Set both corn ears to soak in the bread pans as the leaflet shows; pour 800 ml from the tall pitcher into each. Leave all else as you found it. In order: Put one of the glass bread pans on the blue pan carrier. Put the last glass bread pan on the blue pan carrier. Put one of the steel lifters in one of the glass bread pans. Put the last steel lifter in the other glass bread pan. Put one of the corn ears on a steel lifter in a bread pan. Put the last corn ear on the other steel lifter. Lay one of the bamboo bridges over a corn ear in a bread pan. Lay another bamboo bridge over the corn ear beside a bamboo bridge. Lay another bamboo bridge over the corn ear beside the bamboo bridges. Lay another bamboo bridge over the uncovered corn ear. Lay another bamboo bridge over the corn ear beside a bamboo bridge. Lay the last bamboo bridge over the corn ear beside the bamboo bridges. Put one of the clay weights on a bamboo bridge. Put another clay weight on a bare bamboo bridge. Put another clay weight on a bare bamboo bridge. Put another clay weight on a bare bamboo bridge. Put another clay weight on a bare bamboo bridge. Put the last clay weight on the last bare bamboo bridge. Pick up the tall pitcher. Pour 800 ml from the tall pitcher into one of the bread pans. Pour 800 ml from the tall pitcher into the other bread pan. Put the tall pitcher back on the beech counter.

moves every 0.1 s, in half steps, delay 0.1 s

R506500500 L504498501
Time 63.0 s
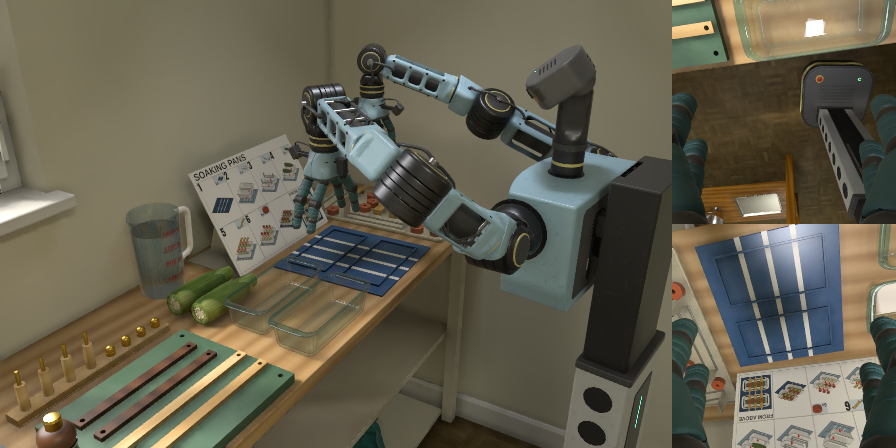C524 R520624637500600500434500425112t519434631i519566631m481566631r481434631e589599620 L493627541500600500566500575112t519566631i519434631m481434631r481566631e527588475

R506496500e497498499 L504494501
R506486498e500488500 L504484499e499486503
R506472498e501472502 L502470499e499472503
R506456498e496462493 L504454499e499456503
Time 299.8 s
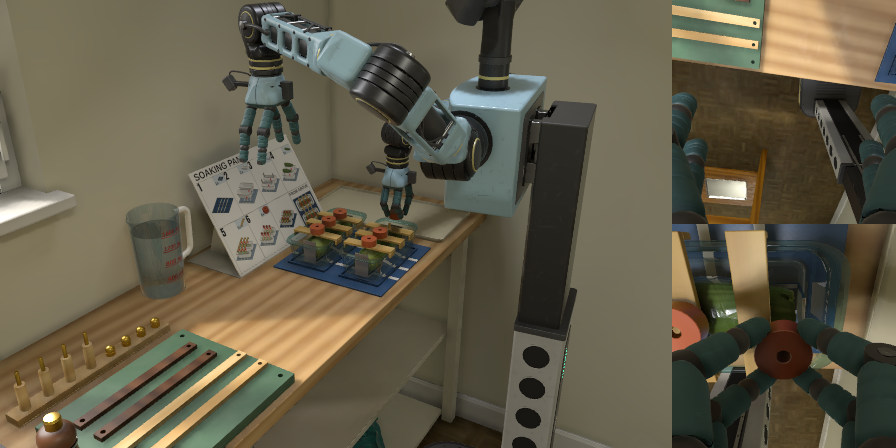C524 R537676657501600500551500586016t520484629i519516630m481514629r481487629e598610703 L467591540500600500542500591112t519566631i519434631m481434631r481566631e518552485

hold
R497498494499500502500
hold
hold
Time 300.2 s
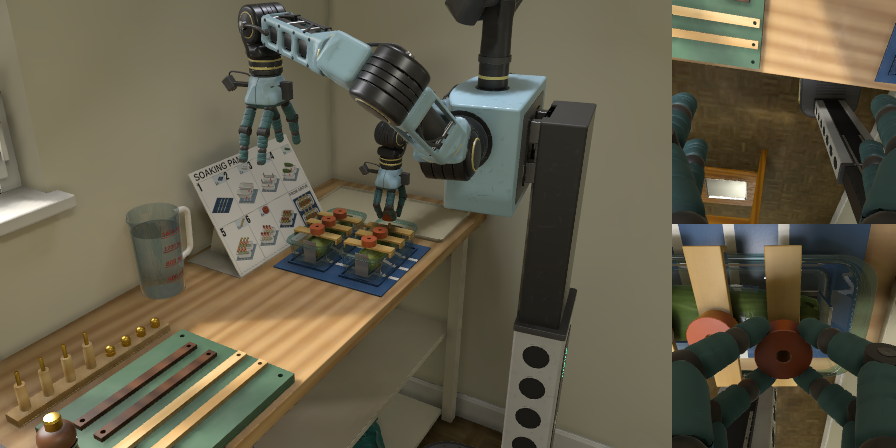C524 R533675653500600500551500586017t520483629i519517630m481514629r481487629e592612702 L467591540500600500542500591112t519566631i519434631m481434631r481566631e518552485

hold
R503510502
R505518503
R506524501
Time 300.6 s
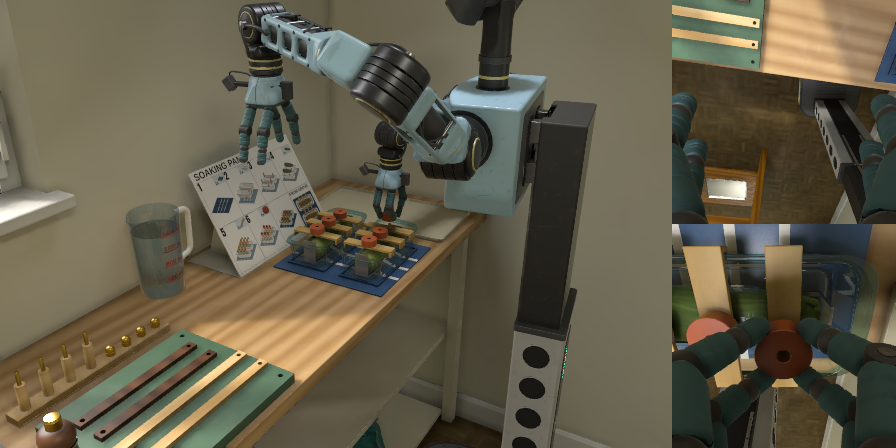C524 R533676653500600500551500586017t520483629i519517630m481514629r481487629e592612702 L467591540500600500542500591112t519566631i519434631m481434631r481566631e518552485

R504524500
R503524499
R503522499
R503516499
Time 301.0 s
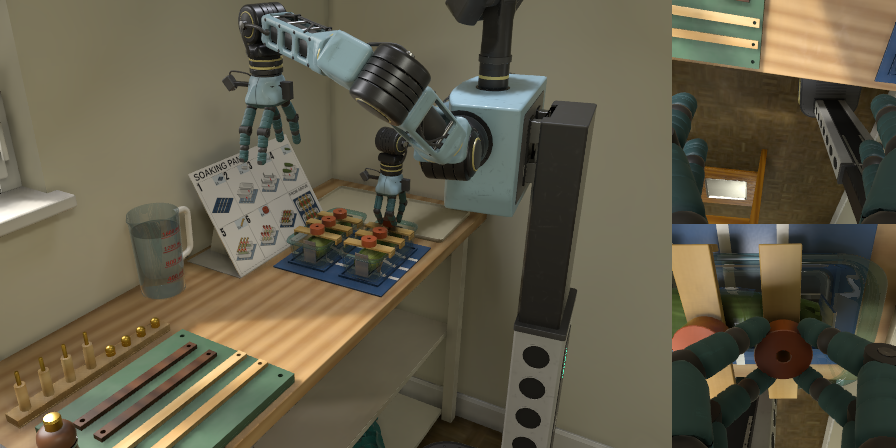C524 R534680654500600500551500586017t520483629i519517630m481514629r481487629e592613702 L467591540500600500542500591112t519566631i519434631m481434631r481566631e518552485

hold
hold
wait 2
Rt499514495i500476489m500478490r500521490
Rt499505498i500488495m500491496r500508496
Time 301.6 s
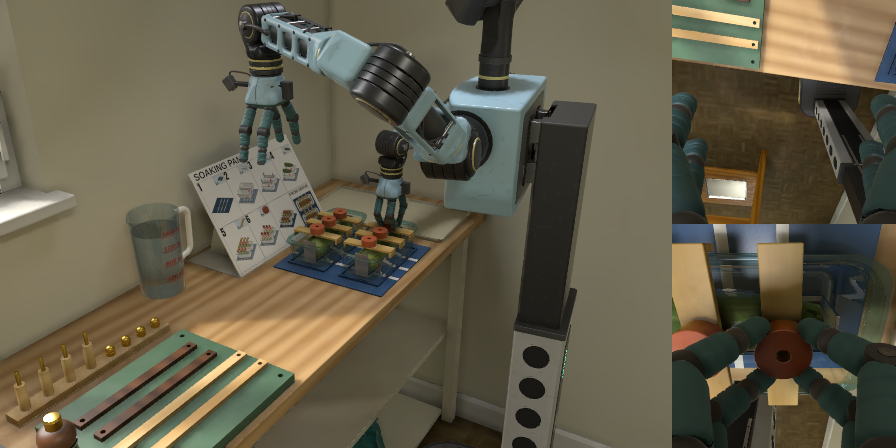C524 R534682654500600500551500586017t520483629i519517630m481514629r481487629e592614702 L467591540500600500542500591112t519566631i519434631m481434631r481566631e518552485

Rt499495501i500503500m500506501r500493501
Rt499491502i500509501m500512502r500488502
Rt499491502i500510501m500513502r500488502
Rt499494501i500508501m500510501r500490501
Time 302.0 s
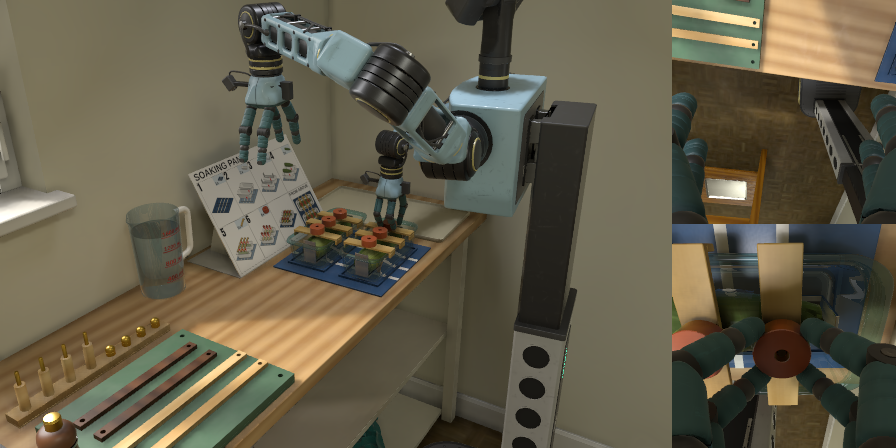C524 R534681654500600500551500586025t519479630i519520630m481518630r481481630e592614702 L467591540500600500542500591112t519566631i519434631m481434631r481566631e518552485

Rt499498500i500503500m500504500r500496500
Rm500500499r500499500
R500488500t500501500m500499500r500501500
R500468500
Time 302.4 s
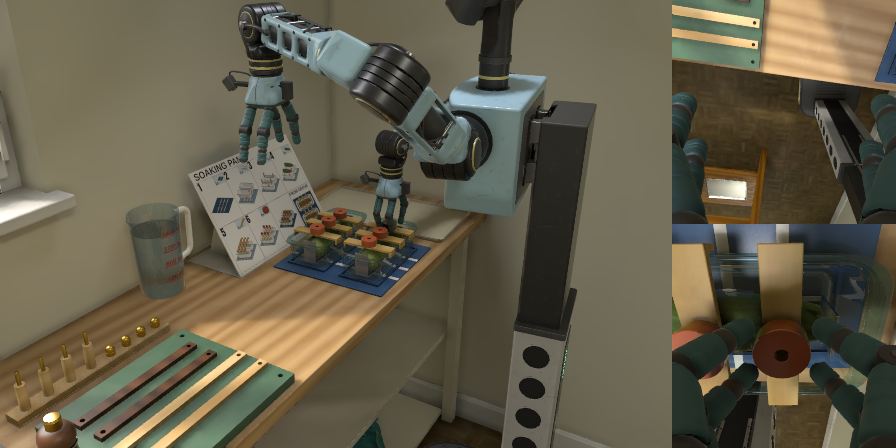C524 R534681654500600500551500586037t518473631i519526631m481527631r481473631e592614702 L467591540500600500542500591112t519566631i519434631m481434631r481566631e518552485

R501454498t500494500i500506500m500506500r500494500
R503448499r500494500
R503454499t500489500i500511500m500511500r500489500
R503466499t500491500i500510500m500510500r500490500
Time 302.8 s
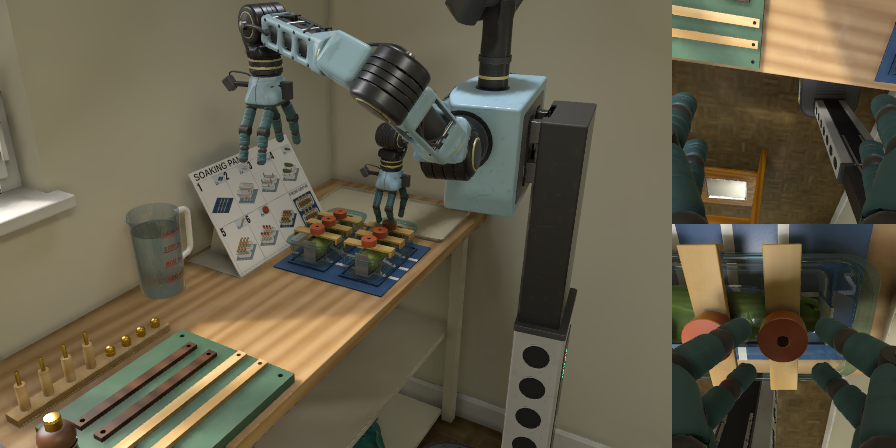C524 R533675654499600500551500586044t518469631i519530631m481530631r481470631e592612702 L467591540500600500542500591112t519566631i519434631m481434631r481566631e518552485

R502478501t500491500i500510500m500510500r500490500
R502484501t500489500i500512500m500512500r500489500
R502486501t500491500i500510500m500510500r500490500
R503488499t500487500i500514500m500514500r500486500
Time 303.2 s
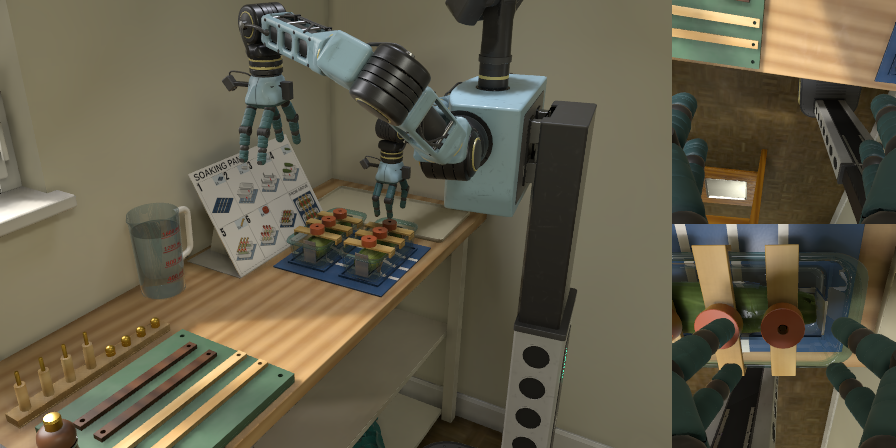C524 R534671654499600500551500586067t518458631i519541631m481542631r481459631e592610703 L467591540500600500542500591112t519566631i519434631m481434631r481566631e518552485

R503488499t500491500i500510500m500510500r500490500
R503488499t500486500i500515500m500514500r500485500
R501488498t500491500i500510500r500490500
R501488498t500486497i500515497m500515497r500485497
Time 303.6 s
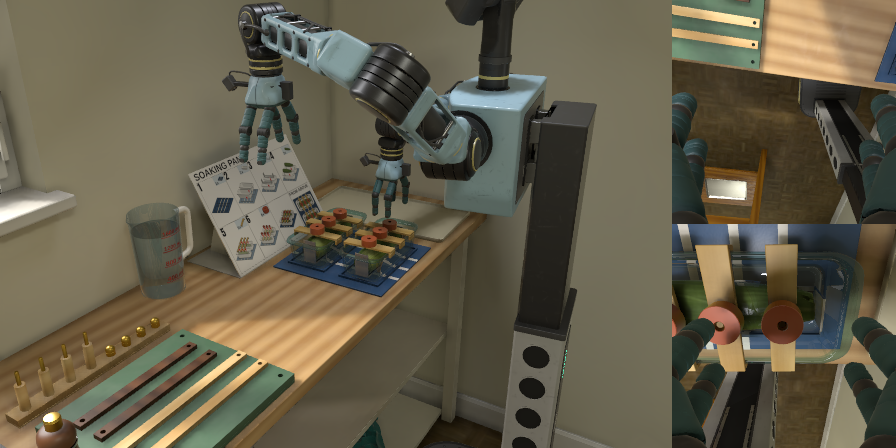C524 R534669654500600500551500586096t518444632i519555631m481555632r481445631e592610703 L467591540500600500542500591112t519566631i519434631m481434631r481566631e518552485

R501488498i500510498r500490498
R502488501t500486493i500515493m500515493r500485493
R502490501m500511494
hold
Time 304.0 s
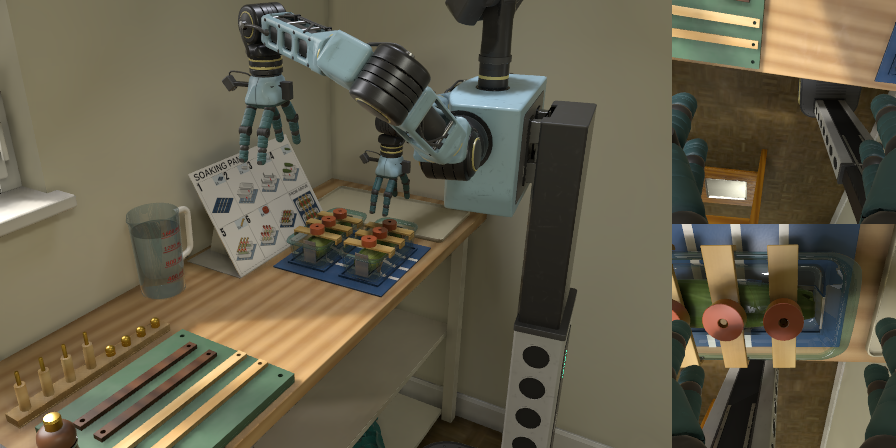C524 R533667654499600500551500586112t518429628i519570629m481570628r481430629e592609703 L467591540500600500542500591112t519566631i519434631m481434631r481566631e518552485

R503496499
hold
hold
hold
B501502503
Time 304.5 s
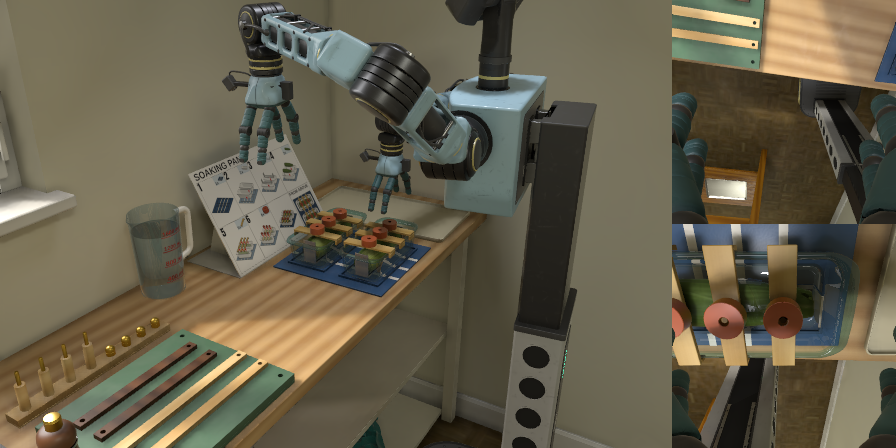C524 R533666654500600500551500586112t518422624i519578624m481578624r481422624e592609703 L467591540500600500542500591112t519566631i519434631m481434631r481566631e518552485

B503509513
B506520528
B508530542
R494498487501500498500 B511538553
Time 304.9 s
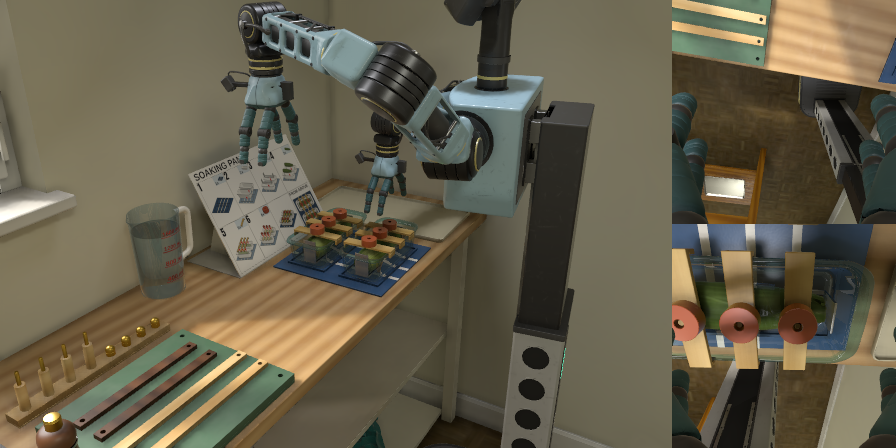C524 R528666650499600499547501588112t518422624i519578624m481578624r481422624e584609700 L467590534500600499539501592112t519566631i519434631m481434631r481566631e519552479

B512544562
B513549568
B513551571
B513551572
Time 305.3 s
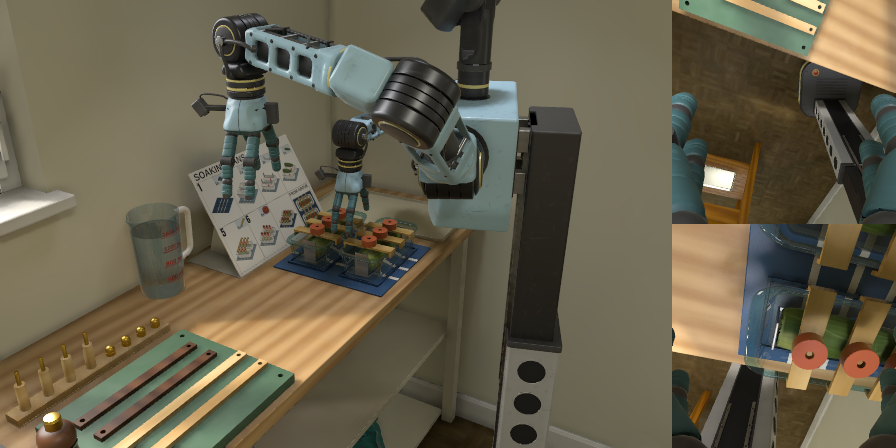C524 R503666620500600500530500595112t518422624i519578624m481578624r481422624e549609681 L463591494500600500521500598112t519566631i519434631m481434631r481566631e526552452

B512548569
B512544562
B510537552
B508529541
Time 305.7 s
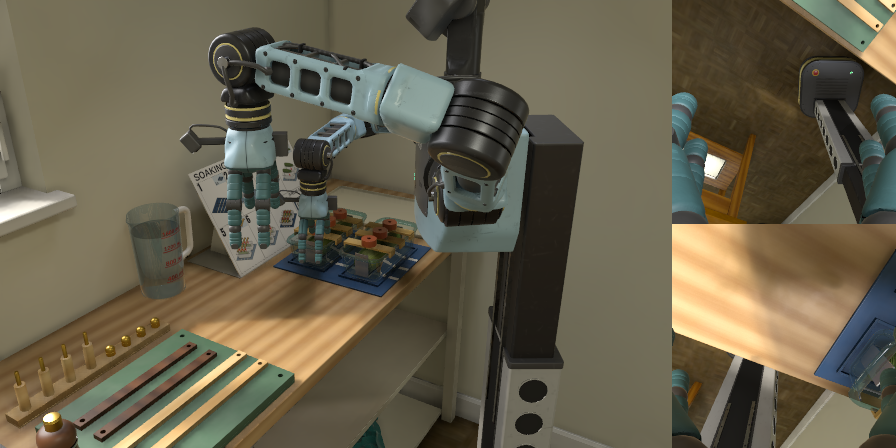C524 R483666583500600500510500600112t518422624i519578624m481578624r481422624e515609653 L471591452500600500500500600112t519566631i519434631m481434631r481566631e540552424

B506520528
B503509514
hold
hold
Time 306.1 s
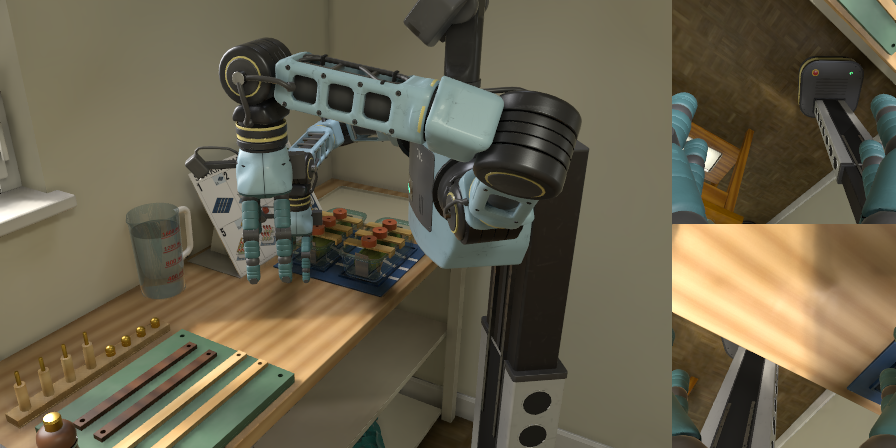C524 R476666565500600500500500600112t518422624i519578624m481578624r481422624e502609639 L476591433500600501491499600112t519566631i519434631m481434631r481566631e548552413

hold
hold
hold
hold
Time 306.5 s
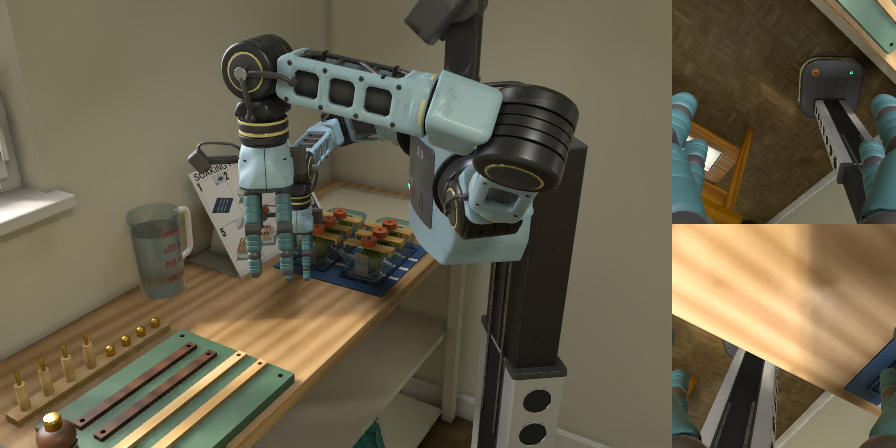C524 R476666567500600499501501600112t518422624i519578624m481578624r481422624e502609639 L476591436500600500491500600112t519566631i519434631m481434631r481566631e548552413

hold
hold
hold
hold
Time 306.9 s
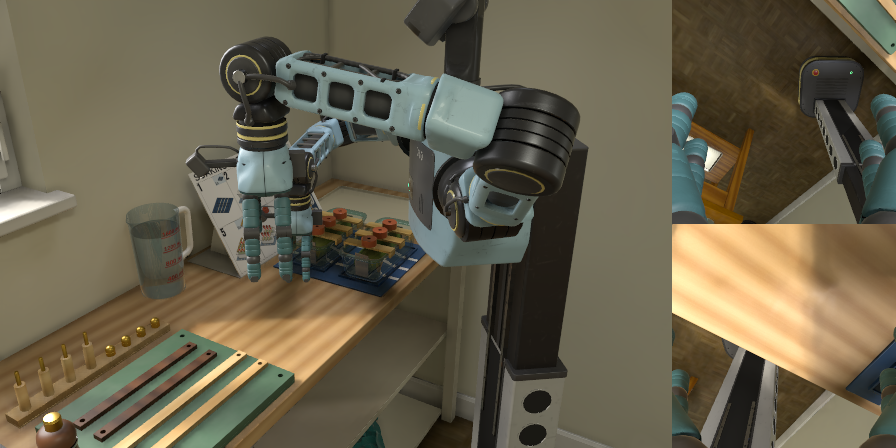C524 R476666566500600500501500600112t518422624i519578624m481578624r481422624e502609639 L476591435500600500491500600112t519566631i519434631m481434631r481566631e548552413

hold
hold
R501500497497500499500
R499500487492502498500
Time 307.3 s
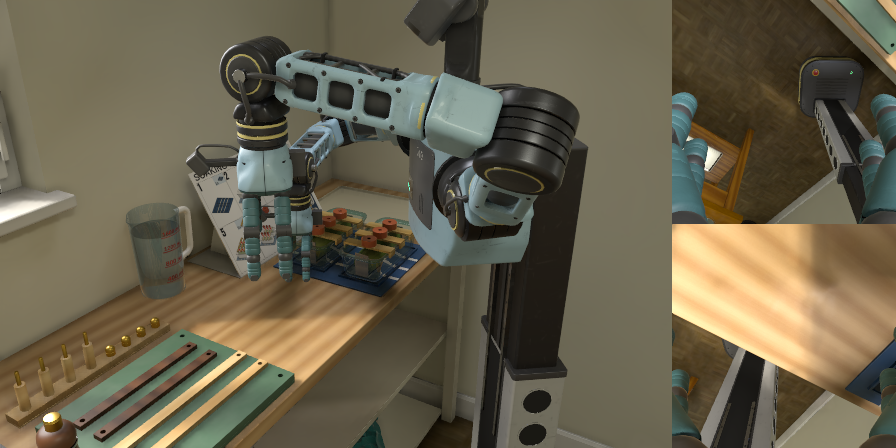C524 R476666567500600500501500600112t518422624i519578624m481578624r481422624e502609639 L476591435500600500491500600112t519566631i519434631m481434631r481566631e548552413

R494502469480508493500
R486500443464514489500
R472494419447522484500e503528494
R455480401430530483500e508534493
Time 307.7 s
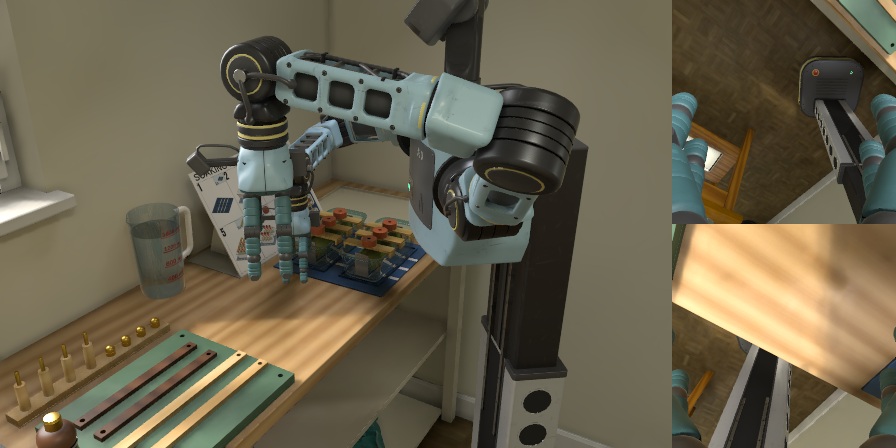C524 R475666562503599490504510599112t518422624i519578624m481578624r481422624e502610638 L476591435500600500491500600112t519566631i519434631m481434631r481566631e548552413

R427462390414542483500e511542491
R393440391399558484500e516544491
R349416409387576484500e520550491
R299398456380596488500e527556491
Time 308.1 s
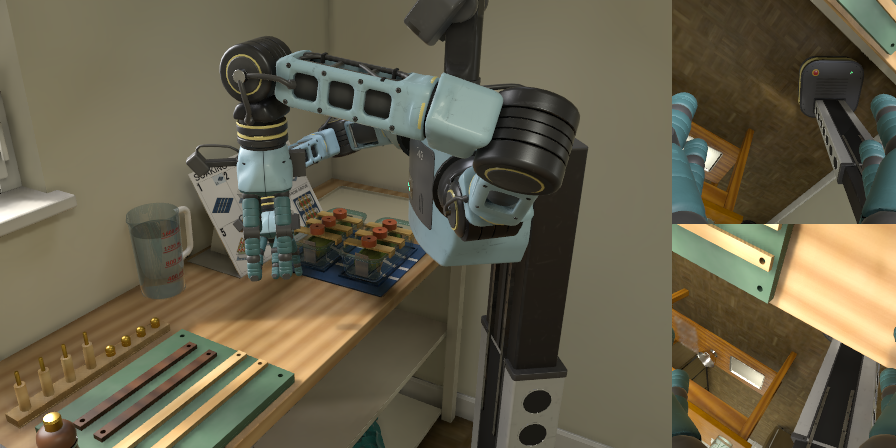C524 R465661543506584447528550582112t518422624i519578624m481578624r481422624e503616637 L476591435500600500491500600112t519566631i519434631m481434631r481566631e548552413

R254396526377618490500
R266434567384628479500
R312482574397624469500
R358512566409614469500
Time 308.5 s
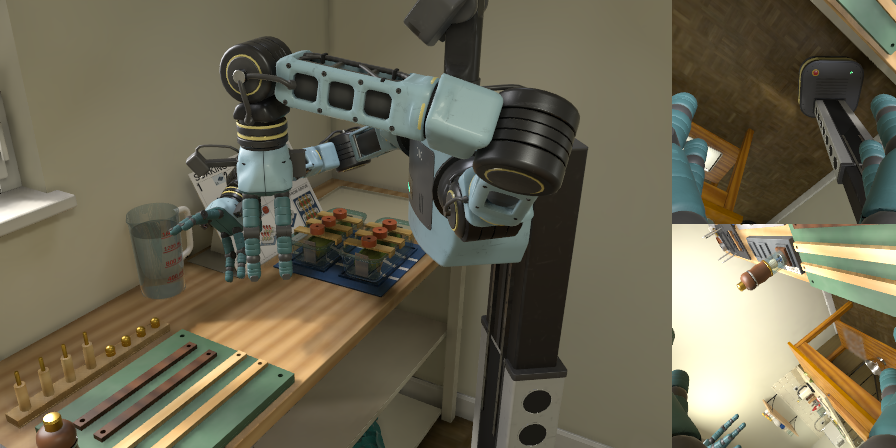C524 R428644539467534412562578507112t518422624i519578624m481578624r481422624e507626635 L476591435500600500491500600112t519566631i519434631m481434631r481566631e548552413

R387522565418608478500e507544468
R409530578425606486500e502538467
R432544594433604488500e500538463
R458556607439602491500e499536462
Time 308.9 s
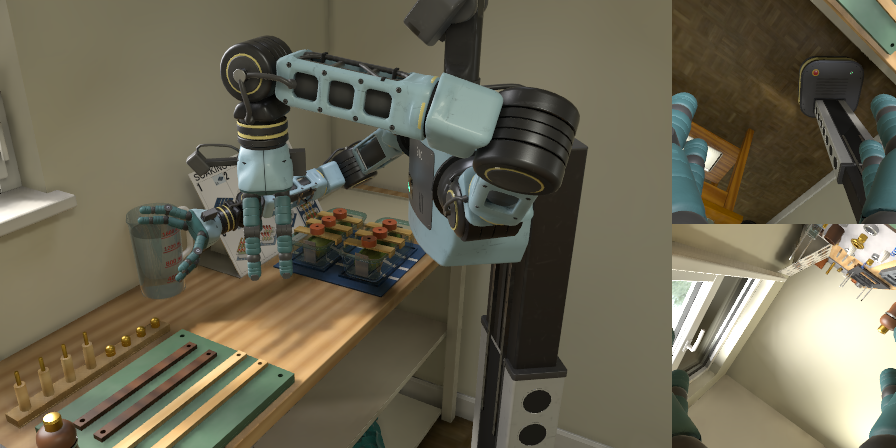C524 R405646551421504439553553434112t518422624i519578624m481578624r481422624e509634630 L476591435500600500491500600112t519566631i519434631m481434631r481566631e548552413

R484564613445598492500e500534461
R511566611451594496500e500534461
R533568606457588497500e501532462
R550564596465582499500e501528462
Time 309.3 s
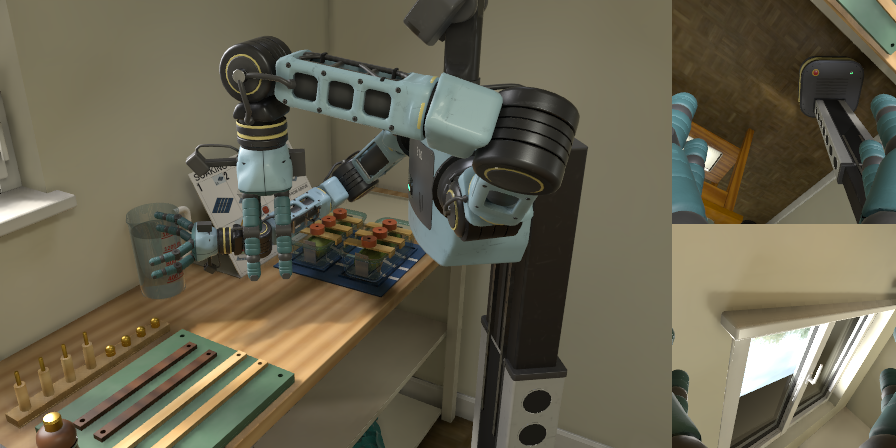C524 R399655570400496491508523403112t518422624i519578624m481578624r481422624e510640624 L476591435500600500491500600112t519566631i519434631m481434631r481566631e548552413

R559558583473574502500e501524465
R563550570480564502500e501522469
R561542557485554502500e501518474
R554532543488544503500e501514478
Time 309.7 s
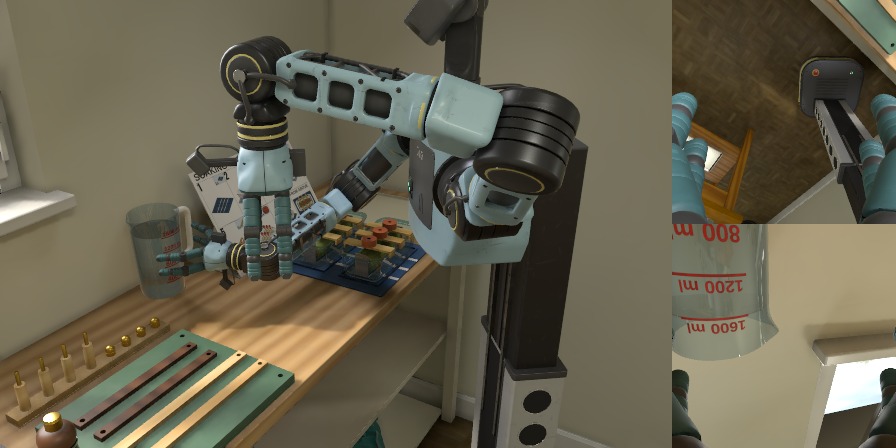C524 R407665585406498534466506406112t518422624i519578624m481578624r481422624e510644619 L476591435500600500491500600112t519566631i519434631m481434631r481566631e548552413

R540518530492532502500e499510482
R526508517496520500500e497506488
Re496502493
R505500504498504501500
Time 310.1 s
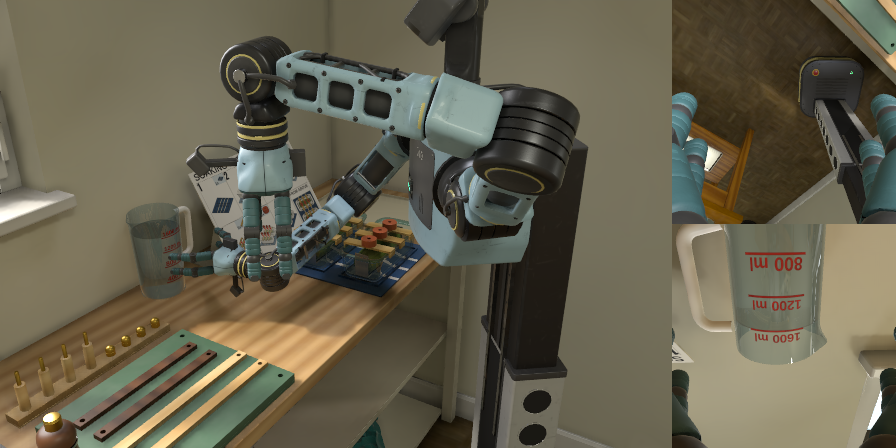C524 R415670592415500552448501415112t518422624i519578624m481578624r481422624e511645617 L476591435500600500491500600112t519566631i519434631m481434631r481566631e548552413

hold
hold
hold
R488508511
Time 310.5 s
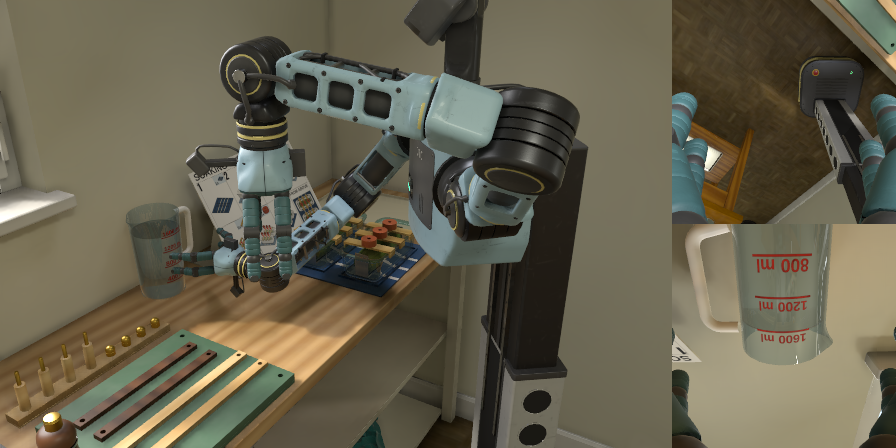C524 R415670592416500554446500416112t518422624i519578624m481578624r481422624e510645616 L476591435500600500491500600112t519566631i519434631m481434631r481566631e548552413

R471518521500502500500
R453526531
R445530536
R447530537
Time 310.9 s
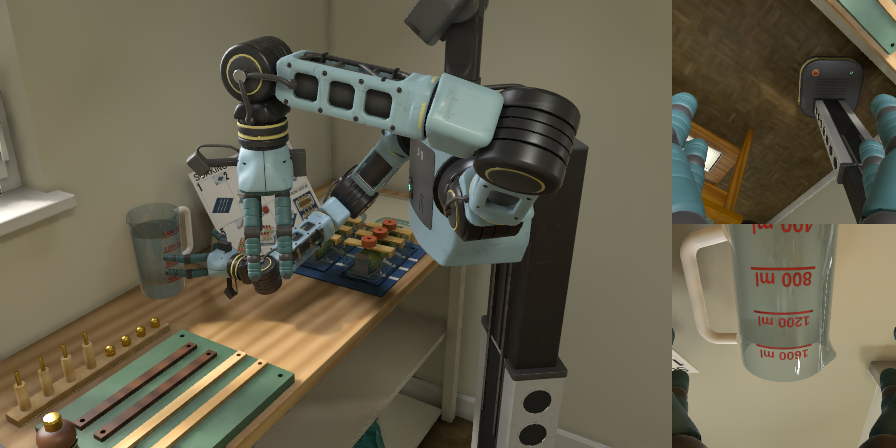C524 R410673596416499554446500416112t518422624i519578624m481578624r481422624e509645614 L476591435500600500491500600112t519566631i519434631m481434631r481566631e548552413

R454526533
R472518523
R486508512499500498500
hold
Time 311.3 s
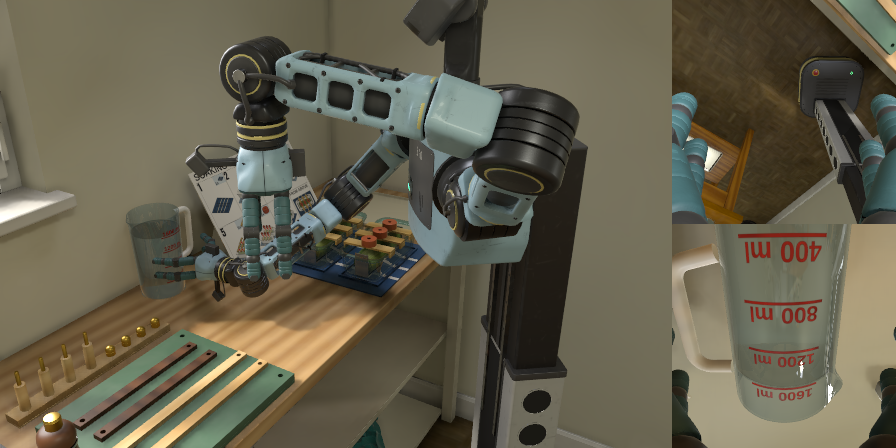C524 R402677600416500555445500416112t518422624i519578624m481578624r481422624e505645611 L476591435500600500491500600112t519566631i519434631m481434631r481566631e548552413

hold
hold
R487500510
R472500519
R460500527
